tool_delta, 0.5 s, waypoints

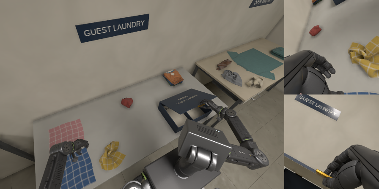R 518 836 597, -57 73 38, -36 -64 68, 4, tips 13 30 105, 18 45 105, 3 48 104, -11 54 102, -23 46 92. L -335 882 251, -7 99 -15, -44 -17 -88, 36, tips 13 -15 104, 17 -64 105, 3 -64 105, -11 -64 102, -23 -65 92. Base. Camera 1116, 4 77 64, 100 -5 0

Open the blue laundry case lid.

R504546490507497502496t502510497i500496498m500499500r500500500l500500500 L500500500500500500501t500501500m500500500r500501500l500500500
